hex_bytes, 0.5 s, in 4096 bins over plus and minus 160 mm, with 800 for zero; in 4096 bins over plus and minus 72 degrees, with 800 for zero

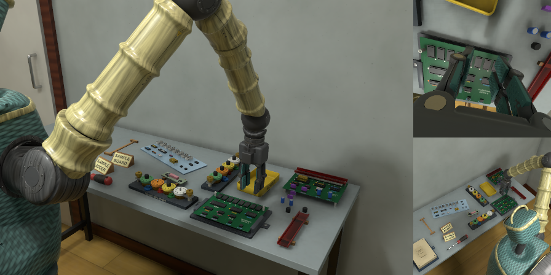R 146 621 1119, -1 100 1, 82 1 -57, 38. Base. Camera 715, 0 38 93, 100 0 0

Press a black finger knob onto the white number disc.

97ECB986D7FC7FF7FFAA0800800800
